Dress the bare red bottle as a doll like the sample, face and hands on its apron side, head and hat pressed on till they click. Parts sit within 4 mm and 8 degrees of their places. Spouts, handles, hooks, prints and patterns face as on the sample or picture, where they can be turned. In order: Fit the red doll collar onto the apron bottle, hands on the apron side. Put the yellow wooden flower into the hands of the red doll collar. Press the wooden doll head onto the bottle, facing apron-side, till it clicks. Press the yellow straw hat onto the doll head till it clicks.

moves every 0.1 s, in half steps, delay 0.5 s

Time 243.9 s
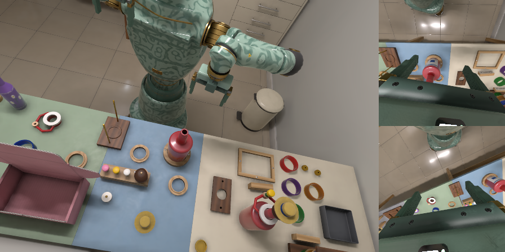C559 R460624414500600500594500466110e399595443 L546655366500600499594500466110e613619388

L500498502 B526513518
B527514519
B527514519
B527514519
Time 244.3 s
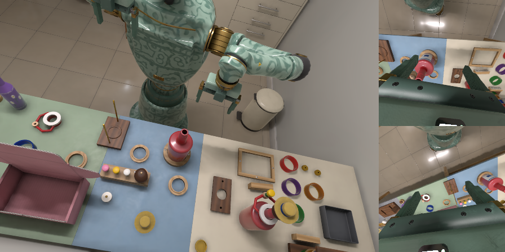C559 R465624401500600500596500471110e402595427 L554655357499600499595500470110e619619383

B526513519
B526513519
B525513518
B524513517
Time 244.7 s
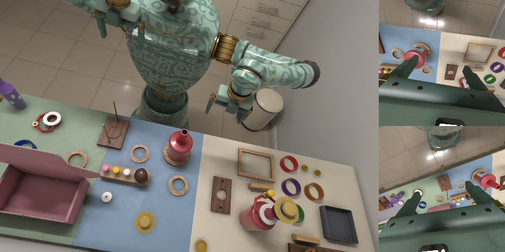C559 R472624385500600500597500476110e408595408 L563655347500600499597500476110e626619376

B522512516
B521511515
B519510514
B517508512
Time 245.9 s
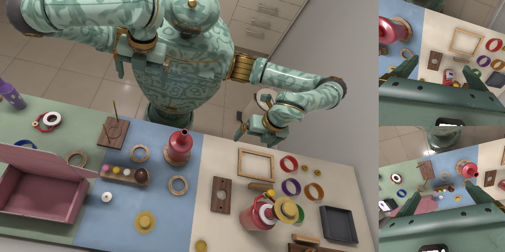C559 R490624352500600500599500489110e424595366 L586655325500600499599500489110e644619363

hold
hold
hold
hold
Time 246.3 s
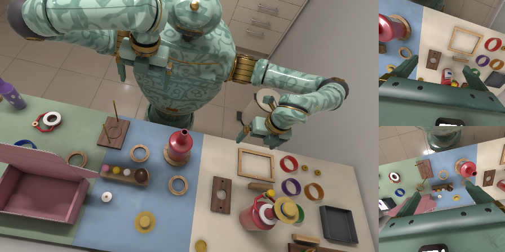C559 R491624351500600500599500489110e424595364 L586655325500600499599500489110e645619363

R488506503500502500500 L489504493500502500500
R472516503500504500500 L476512483498504500500
R449528503500508500500 L457520472498506500500
R433538505500510500500 L439528462496508502500
R421546506500512500500 L428534453496508502500
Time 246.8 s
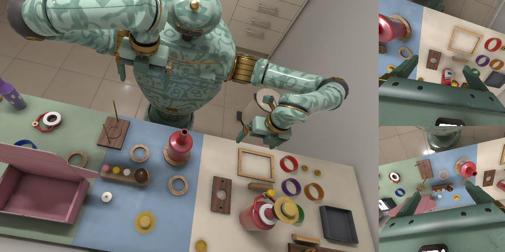C559 R491624351500600500599500489110e424595364 L586655325500600499599500489110e645619363

R415552508500514500500 L423538448496510502500
R411554509502514500500 L419538446494512501500
R411554509500514502500 L419540446494514501500
R413554509500516502500 L419540446494514503500
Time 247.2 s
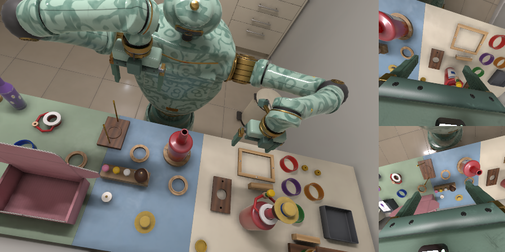C559 R483629351500600500599500485110e415600368 L580658320500600498599500486110e639618355

R415556510500516500496 L419540446492514503488
R417558508500518500500 L419540448492516503500
R415560510500520502494 L419542446492518503490
R417562510502522502500 L419544446492518503500
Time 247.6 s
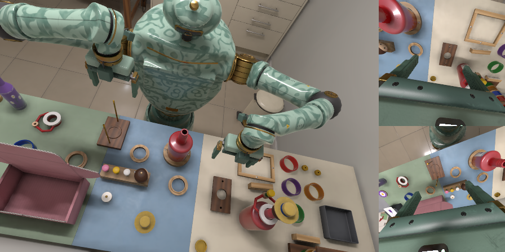C559 R464640353501600500597499475110e398612379 L563666309499600496597500478110e626620341

R421564510502522500496 L421548446492518503492
R425566511500522502500 L423550448492516503500
R426570513500520502496 L425552450492514503493
R430572513500518502500 L427554450493514505500
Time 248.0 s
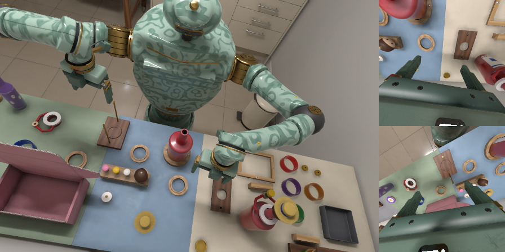C559 R445653354501600499593499463101e387625395 L545675297497600492594500466089e610626330

R430576513500518502497 L427556450493514505493
R434576514498518502500 L429558451494512503500
R436578514498516500497 L429558451494512503496
R436580514500514500500 L434554455494512503500
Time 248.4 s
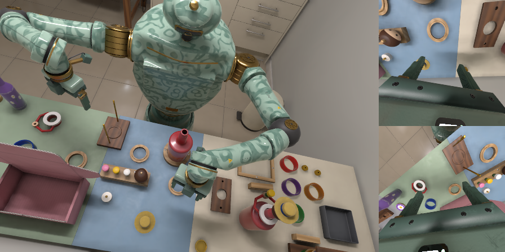C559 R428668356500600500585500448093e383639411 L528686285494599488589500455073e593635323

R438580514500514502500 L444548460494508501500
R444574513500512502500 L459536470494506501500
R453564511498510502497 L474522481496504502500
R465548509498510502500e510526519 L489510489
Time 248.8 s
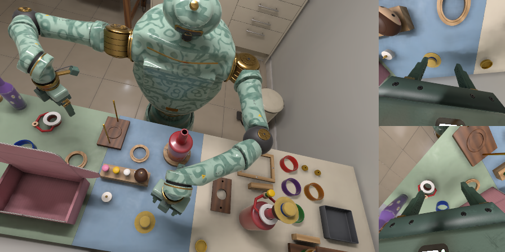C559 R413685359500600500577500437087e384648426 L512699274490599486584501446062e575646322

R477532506 L496502498498500502497
R490514503500502500500
hold
L502498500
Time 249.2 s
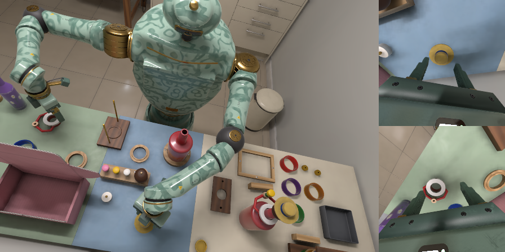C559 R400703362500600501571500430084e386651434 L501709267488598484581500441062e559652325

hold
hold
hold
hold
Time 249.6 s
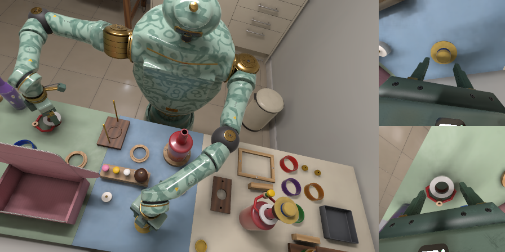C559 R395709364500600500568500427084e386654436 L500710266487598483581500441059e559652325

hold
R498508498 L502510500
R496516496 L504520502
R494524497 L504528502
R496526498 L504528500
R500522500 L502526500
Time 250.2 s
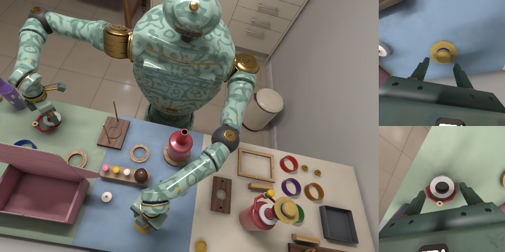C559 R395709364500600500568500427084e386654436 L500710266487598483581500441059e559652325

R500516500 L500520502
R500510502 L500512502
hold
R502500502 L500500500500502500500
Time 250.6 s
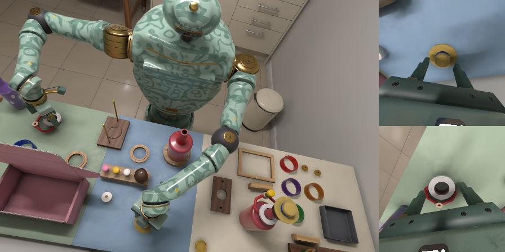C559 R394714363500600500568500427084e386653435 L501715266488598483581500441059e560655325

R502500500500500500460 L500500500500502500460
R500500500500500500460 L500500502500500500460
R500498500500500500460 L500498502500500500460
R500498502500500500490 L500498500500500500490
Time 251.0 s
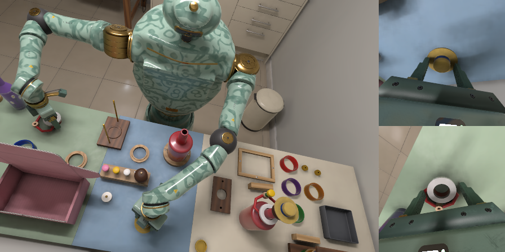C559 R394716363500600500568500427084e386653435 L501718266488598483581500441059e559657326

R500498502500500500490 L500498500500500500490
R500500500500500500490 L500500502500500500490
R502500500
hold
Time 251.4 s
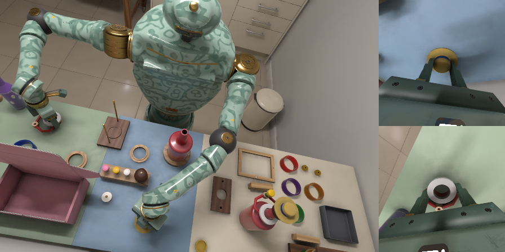C559 R394716363500600500568500427065e386653434 L500719266488598483580500440039e559657326

L502498500
hold
hold
hold
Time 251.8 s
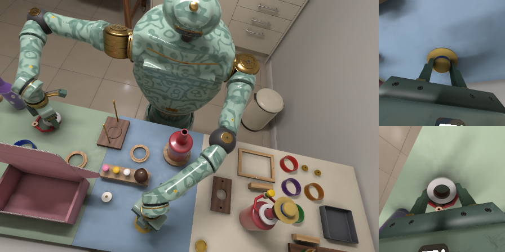C559 R394716363500600500568500427065e386653434 L500719266488598483580500441039e559657326

hold
hold
L500498502
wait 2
R500484500 L502484500
R502468500498502500500 L506464501
R510450497500508500500 L520442504
R521436494500516500500 L536426506e552456485
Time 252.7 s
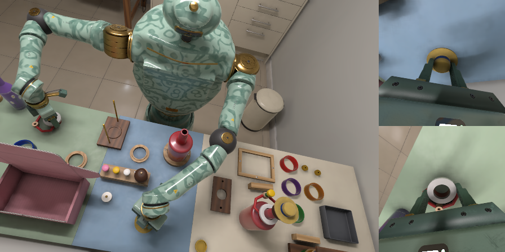C559 R394716363500600500568500427065e386653434 L500718266488598483580500441039e559657326

R533430487500524500500 L554420507
R542430484500532500500 L567418511502500498500
R546430482502534500500 L573422511
R546430480502536500500 L575420510
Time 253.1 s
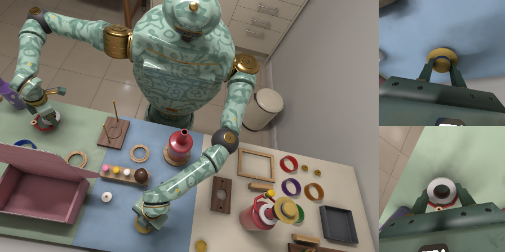C559 R395710362500600500566500425065e386653435 L502711267488598483580500440039e563654324

R550430481500536500500 L577420510
R552430481500534500500 L579422512
R554432481500534500500 L575428511
R556438483500536500500 L565436509
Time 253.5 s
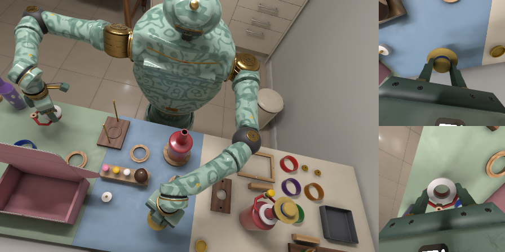C559 R404695359500600500548500412065e384649429 L515694268488598483580499440039e579644322

R558442484500536500500 L550452505502498498500
R560448484500536498500 L532468505
R562454484500536498500e510456443 L516484504502500500500e510492503
R566458484500536500500 Le504494502
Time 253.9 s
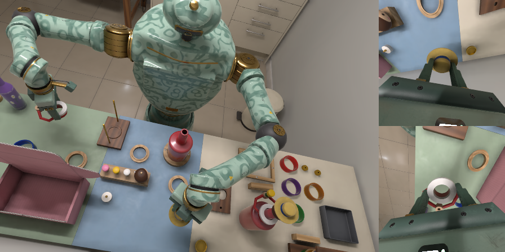C559 R415679355500600500523500403065e383643417 L532677270488598483580500440039e595635323

R570460485500536500500
R569466489500534498500
R563476490500534498500
R559482490500536500500
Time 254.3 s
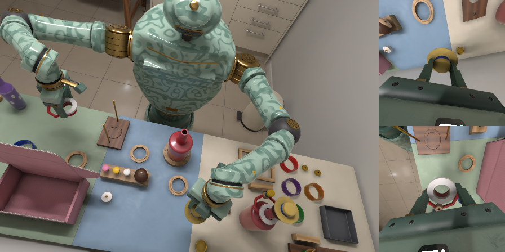C559 R428668351500600500496500400065e384635404 L539670271488598484581500441039e600631325

R559486492500536500500
R561488492500536498500
R565490490500536498500
R569492491500536500500
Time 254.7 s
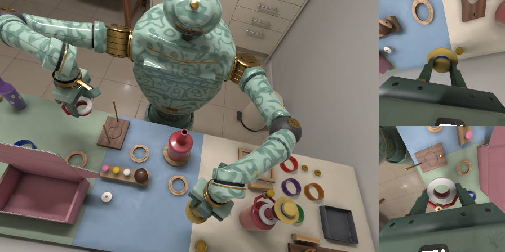C559 R443660348500600500469500405065e388626390 L540670271488598484581500441039e600631325

R575492491498536500500
R579494492498536500500
R585496492500536500500
R589498491500536498500
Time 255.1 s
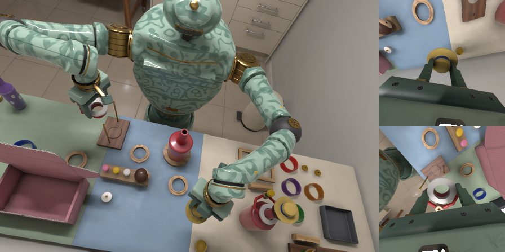C559 R457658346500600501445501417065e395622378 L539670271488598484581500441039e600631325

R593500491500536498500
R597502492498536500500
R601502490498536500500
R601504490500534498500
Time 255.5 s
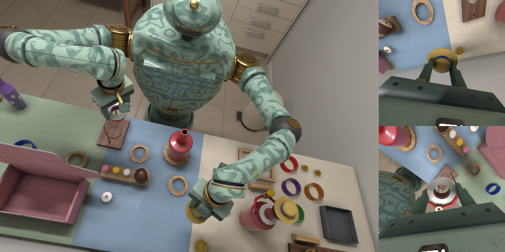C559 R474657344499600501424500435065e407619362 L539670271488598484581500441039e600631325

R593506491500530498500
R583506492498526500500
R561502496498520500500
R536502498498512498500
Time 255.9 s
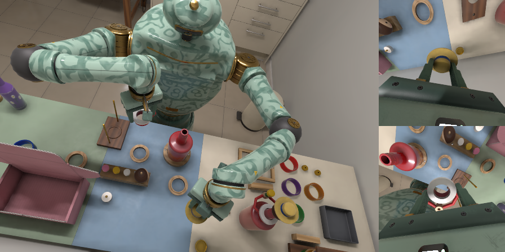C559 R496657342500600501409500458065e425618348 L539670271488598484581500441039e600631325

R514500497498506498500
hold
hold
hold
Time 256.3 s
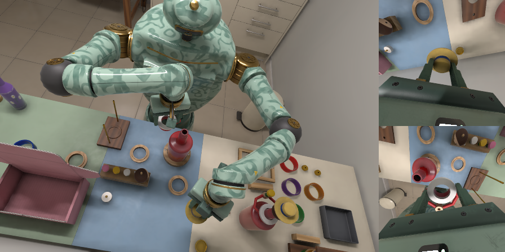C559 R514658340500600501403500476065e442618342 L540670271488598484581500441039e600631325

hold
R512500497
R529502495
R543502492
R549502489
